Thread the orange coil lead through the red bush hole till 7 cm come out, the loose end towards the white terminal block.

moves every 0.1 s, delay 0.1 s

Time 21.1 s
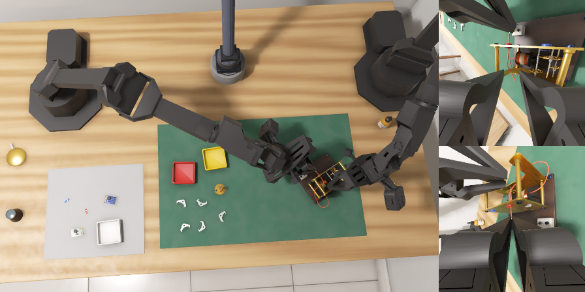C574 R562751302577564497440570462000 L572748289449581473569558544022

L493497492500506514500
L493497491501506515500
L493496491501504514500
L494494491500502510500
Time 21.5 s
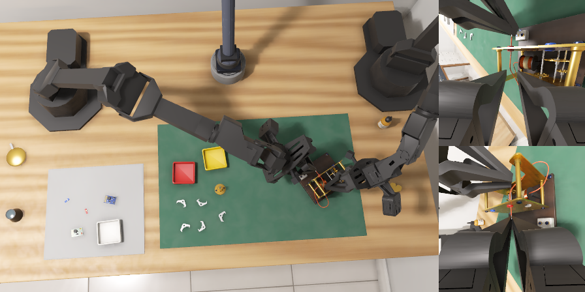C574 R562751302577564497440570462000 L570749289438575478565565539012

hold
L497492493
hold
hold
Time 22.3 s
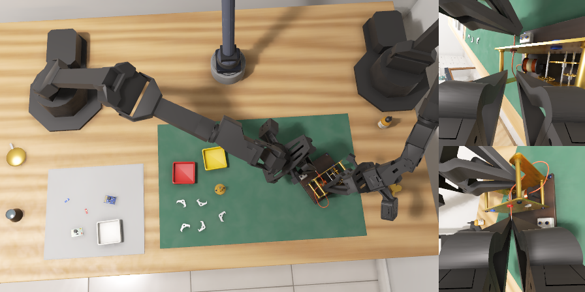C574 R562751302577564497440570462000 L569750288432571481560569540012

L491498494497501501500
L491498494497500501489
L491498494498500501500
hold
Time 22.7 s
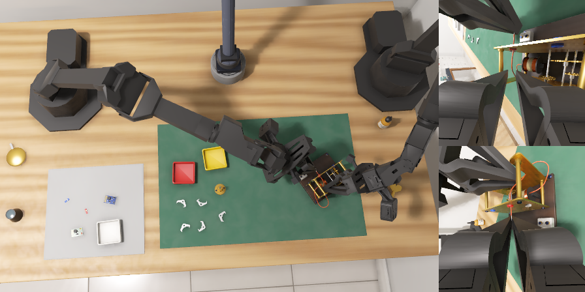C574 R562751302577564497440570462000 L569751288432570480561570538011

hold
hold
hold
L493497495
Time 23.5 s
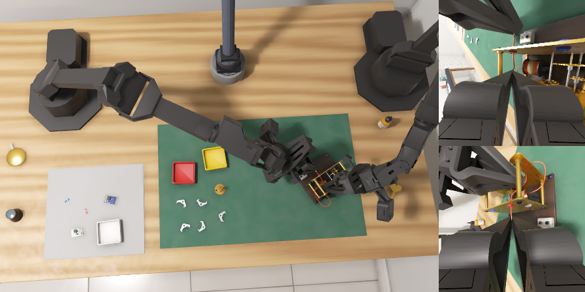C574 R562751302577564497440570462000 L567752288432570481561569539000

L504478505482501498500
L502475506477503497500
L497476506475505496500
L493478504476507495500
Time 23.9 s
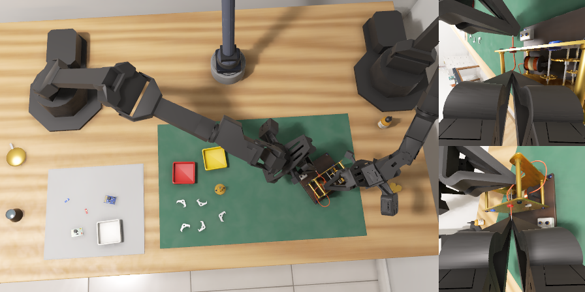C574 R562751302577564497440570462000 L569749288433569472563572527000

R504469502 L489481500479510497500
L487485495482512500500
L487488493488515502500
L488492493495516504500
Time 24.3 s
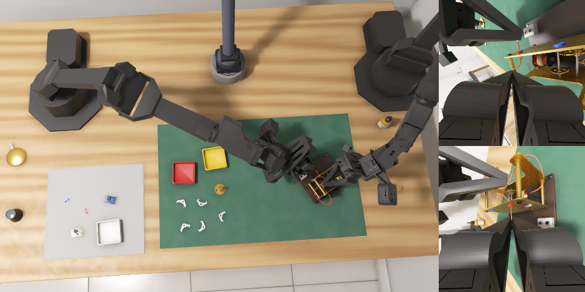C574 R562751302577564497440570462000 L566745289433565463569573503000

L490494492500516504500
L493495491503514504500
L495495493502510502500
hold
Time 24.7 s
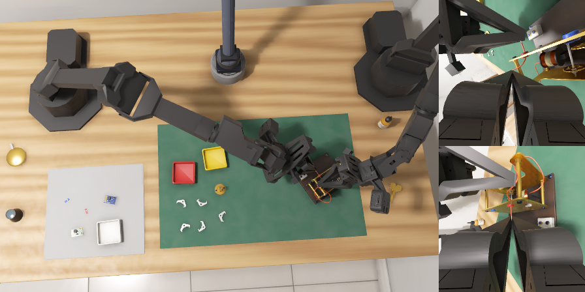C574 R562751302577564497440570462000 L563745289426562475566575491000

hold
L498492494
hold
hold
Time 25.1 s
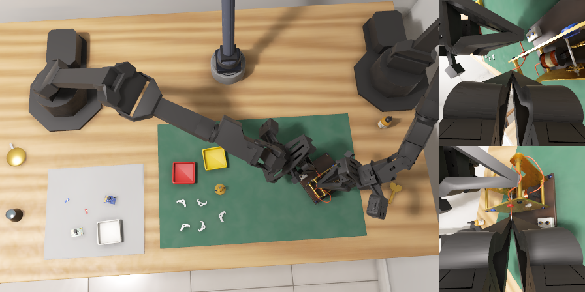C574 R562751302577564497440570462000 L563745289425563480565575489000

L501490498491500501500
L503488501484500500500
L506487503477499498500
L506485504475499498500
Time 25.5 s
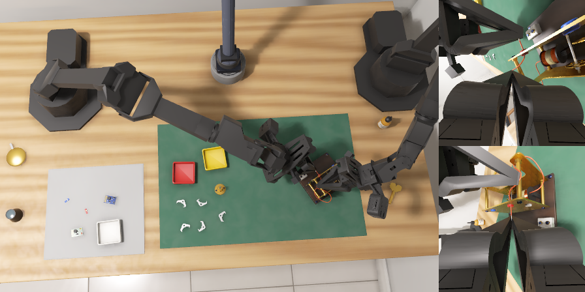C574 R562751302577564497440570462000 L563745288425562476565574485000

L504486505475499498500
L503487504478499498500
L502489503485499499500
hold
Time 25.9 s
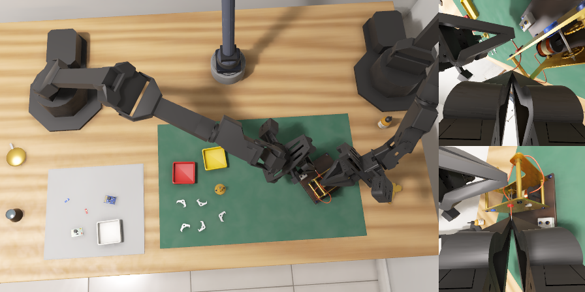C574 R562751302577564497440570462000 L565743290427556461568565466000

L500491500496499501500
hold
hold
L498492500
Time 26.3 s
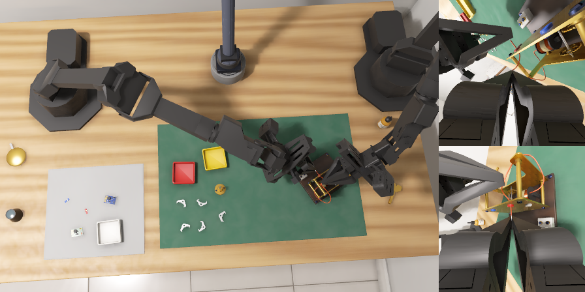C574 R562751302577564497440570462000 L566743290428555458569563464000

hold
hold
L498492500498500501517
hold
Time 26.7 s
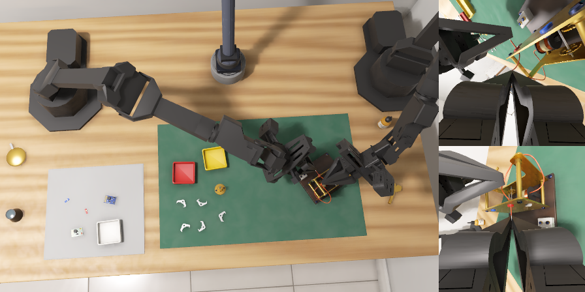C574 R562751302577564497440570462000 L566743290428555457569563464000

hold
hold
hold
L500489498501500502500
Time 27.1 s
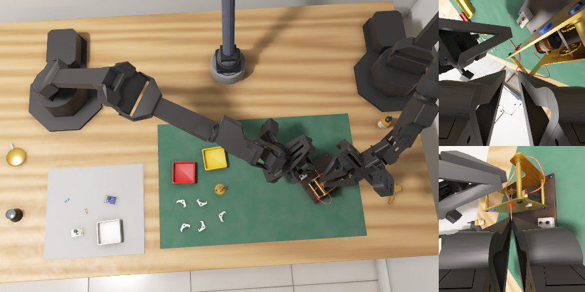C574 R562751302577564497440570462000 L566743290428555457569562464017

L505486495507498502500
L510487492515495502500
L516490487523493500500
L517495485528492499500
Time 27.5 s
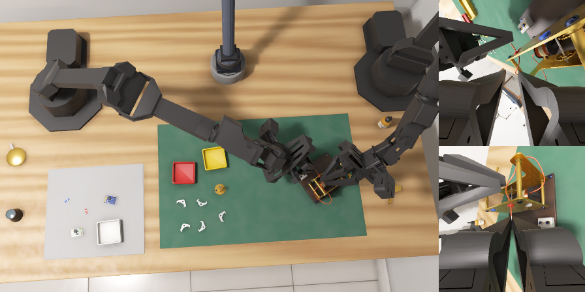C574 R562751302577564497440570462000 L567743291428558462569567473017

L516500484531492497500
L514504484531493497500
L512505483531493497500
L509507483530493498500
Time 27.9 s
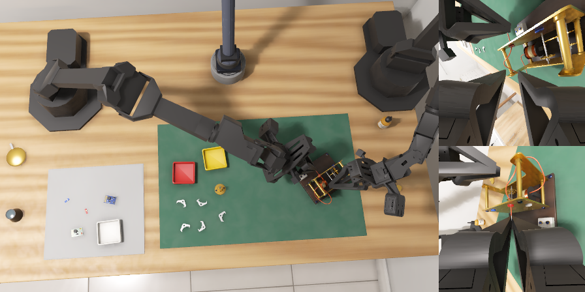C574 R562751302577564497440570462000 L571744288432569475571571501017

L506509483529493498500
L502510485526493499500
L500509486522494499500
L500505488515496500500
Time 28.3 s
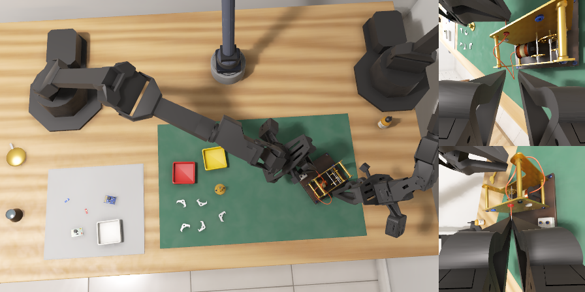C574 R562751302577564497440570462000 L574749284435576498571561534017

L500500490508498500500
hold
hold
L500493494
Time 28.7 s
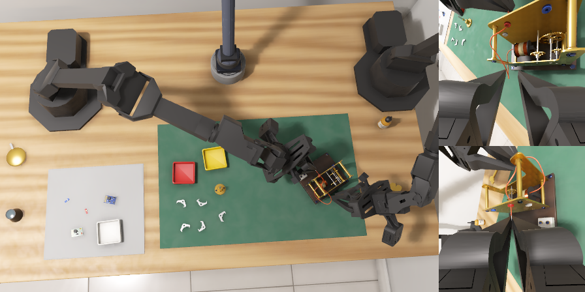C574 R562751302577564497440570462000 L574752283436577507570555545017

hold
hold
hold
L495492494
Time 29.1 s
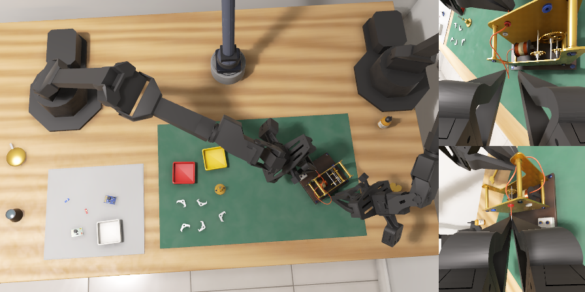C574 R562751302577564497440570462000 L574752282436577508571554545017

L490492494498500501500
L488496496
L487500498
L490501499499500501500
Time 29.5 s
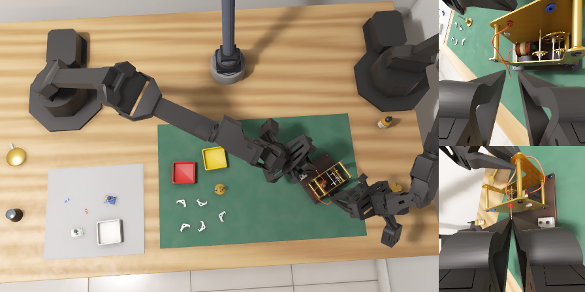C574 R562751302577564497440570462000 L573752282436577507570554546017

L494499498499500501483
hold
hold
hold
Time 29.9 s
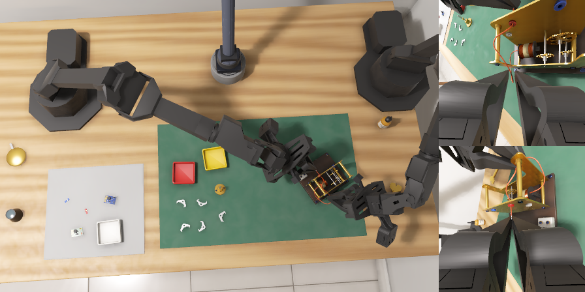C574 R562751302577564497440570462000 L571753282436577508570554546008

hold
hold
L497494498498500500500
L499484499493501499500
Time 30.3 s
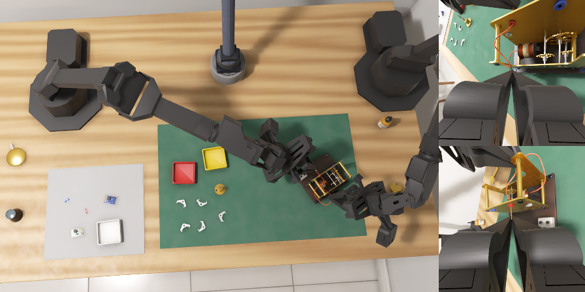C574 R562750302577564497440570462000 L571753282436577508570554546000

L501474499488502498500
L500465500484504497500
L497461501481506498500
L491461499480510499500
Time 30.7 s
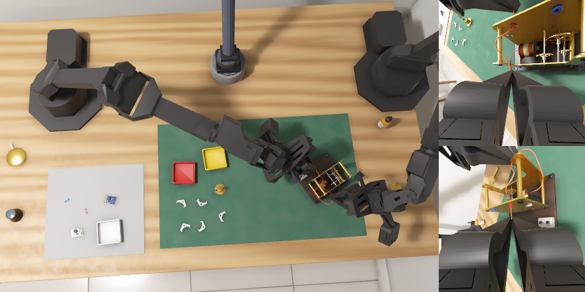C574 R562750302577564497440570462000 L572750282438578503572556541000

L486463498480515502500
L481472497483520505500
L477480496485525507500
L476487494487527510500
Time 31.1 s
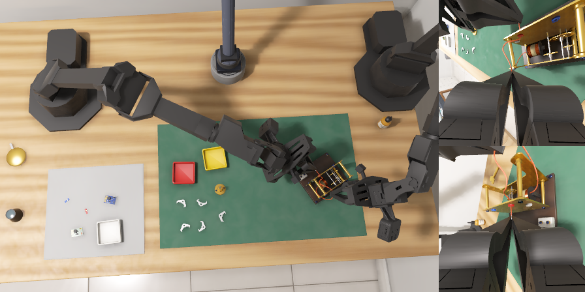C574 R562750302577564497440570462000 L570743283439579498576560524000

L477496495489529512500
L479499496491527514500
L483499497493524514500
L488498497495517511500
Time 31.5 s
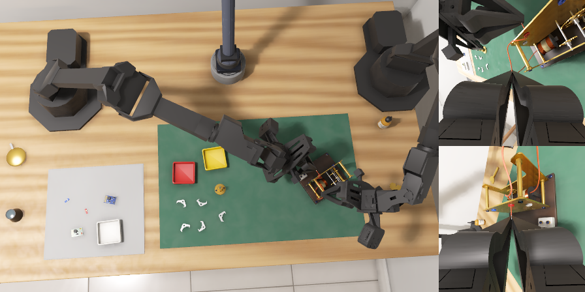C574 R562750302577564497440570462000 L563742283431572510571569489000

L493497496497510508500
L496495495497505505500
hold
hold
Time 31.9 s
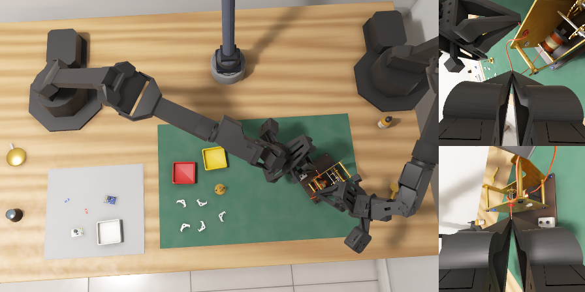C574 R562750302577564497440570462000 L560744284428566520562575477000

hold
L499491494498500502514
hold
hold
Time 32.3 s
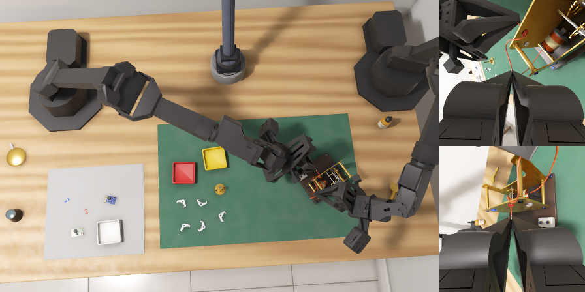C574 R562750302577564497440570462000 L560744284427566520562575477000

L499491494497499501500
hold
hold
R503471503
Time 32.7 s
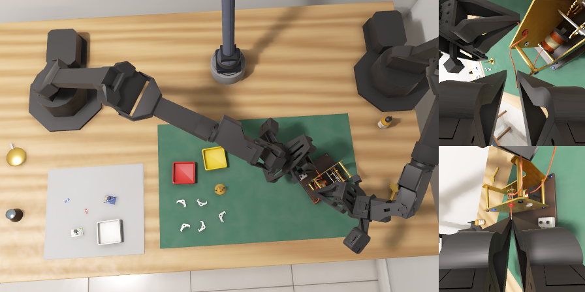C574 R562750302577564497440570462000 L560744283427566520562575477014

R501471505498500496500 L499491495
R499471509497500497500
R497469514496500498500
R495470520496499499500 L501487494
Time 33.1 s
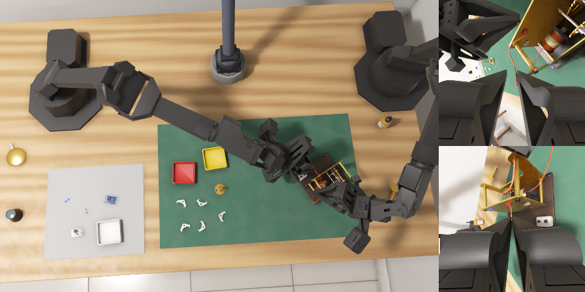C574 R561751302576565497439570462000 L560744283427566520562575477014

R492472524495499500500 L505479494496499501500
R491474525495499500500 L509474495497498501508
R490475524495500500500 L514469499498496500500
R491478522495499500500 L519468505499491498518
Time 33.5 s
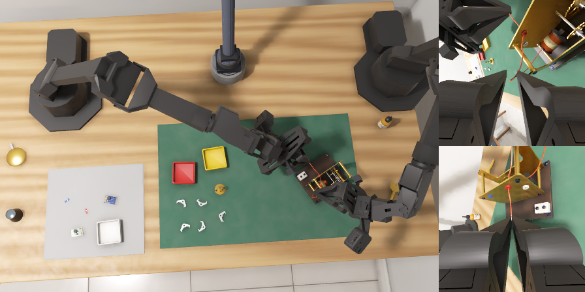C574 R558751307573568495436566460000 L561744283428566520562575477018

R491481519495499500500 L522470514501484495500
R492483515495499500500 L524474522503478492519
R494485510495500499500 L524476527505474490500
R495491506496500500500 L524477530505473490518
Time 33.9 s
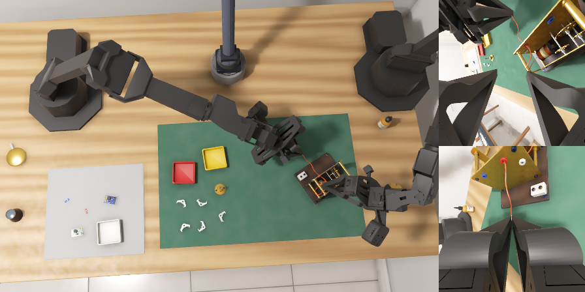C574 R554753313570571493433561458000 L566738286428568515567573486041

R496500503496500501500 L523478532505474490500
R498501499497500501500 L521479530504476491507
R502497493497500500500 L517481527504479492500
R504495492 L512484521502485494500
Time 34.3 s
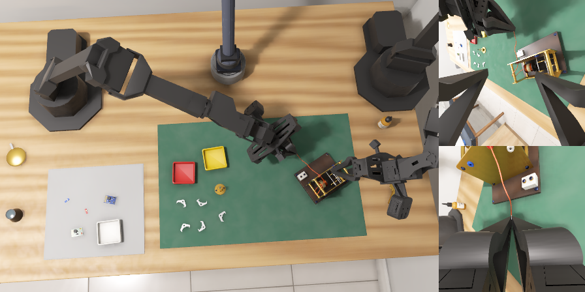C574 R551757314566574490430556456000 L574732296436577499576563517066

hold
hold
L500493503
hold
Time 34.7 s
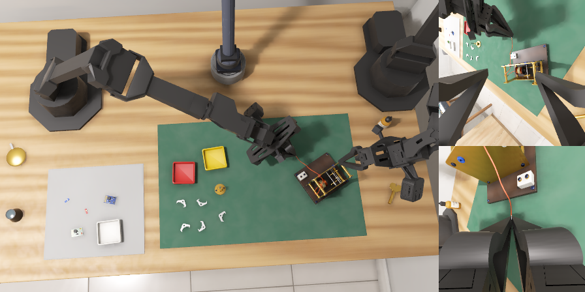C574 R551760314565575490429555455000 L577730301441581494576558529066

R505485494
hold
hold
R505485494498501497520
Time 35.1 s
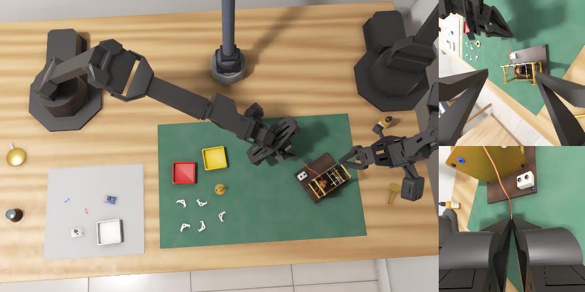C574 R551760313565576490429555455000 L578730301441581494576558529066

hold
R505485494499501497500
hold
hold
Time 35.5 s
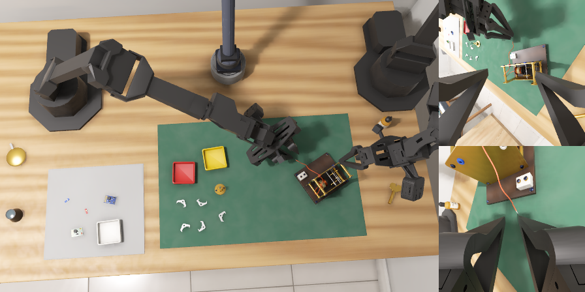C574 R551760313565576489429554455020 L578730301441581494576558529066

hold
R504481496
R501474496499501495500
R497467497498501495510
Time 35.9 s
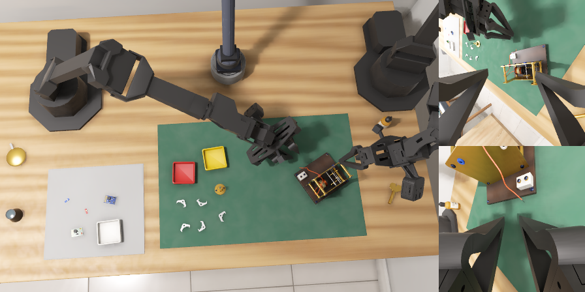C574 R551760313564576490429554455020 L578730301441581494576558529066

R492460498498501494500
R490449497498501493530
R489442493
R491434488498502492528
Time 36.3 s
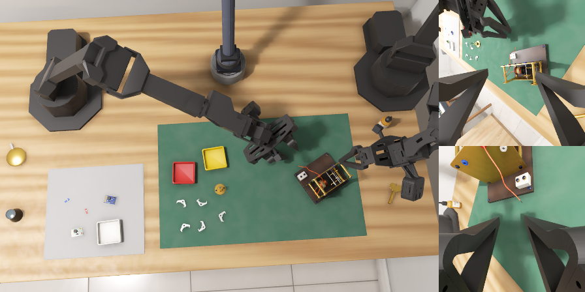C574 R548757314565575489429554455039 L578730301441581494576558529066

R494425482498502490500
R496424481498503489500
R498431484
R499442488498502492500
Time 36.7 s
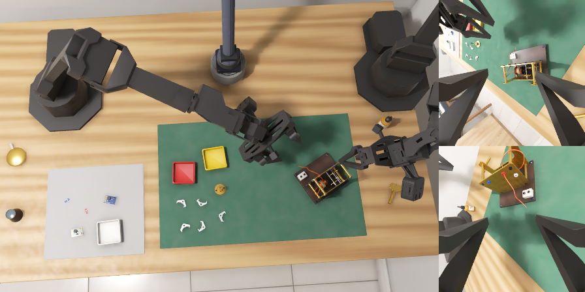C574 R546744311568572488431557456066 L578730301441581494576558529066

hold
hold
hold
hold
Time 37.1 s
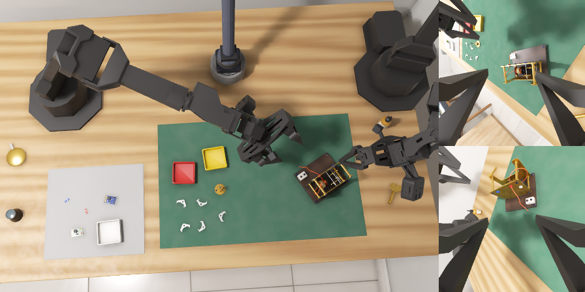C574 R545737309569571488432558456066 L578730301441581494576558529066

hold
hold
hold
hold
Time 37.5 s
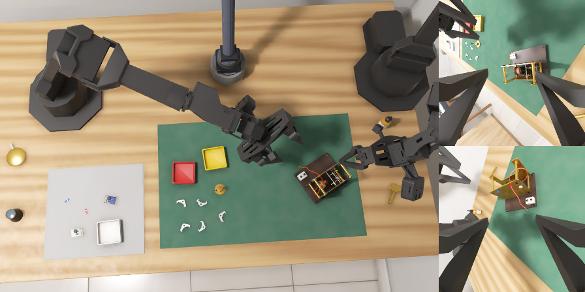C574 R545737309569571488432558456066 L578730301441581494576558529066

hold
hold
hold
hold
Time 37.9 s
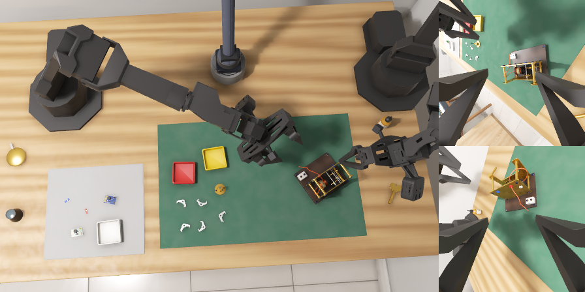C574 R545737309569571488432558456066 L578730301441581494576558529066

done
